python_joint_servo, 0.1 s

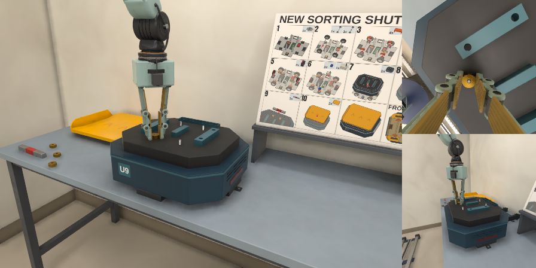R joints -4 40 106 0 34 134, 779 49 185, 0 0 -100, 77 -64 0, 27. Torso joints 167. Base. Camera 52 -495 510, 84 42 -34, 46 -89 3
arm.servo_j([-0.064, 0.691, 1.854, 0.002, 0.597, 2.333])
arm.gripper.move(0.027)
torso.move(0.167)
base.move(0.000, 0.000, 0.000)

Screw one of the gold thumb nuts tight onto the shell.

arm.servo_j([-0.063, 0.687, 1.854, 0.002, 0.600, 2.331])
arm.gripper.move(0.038)
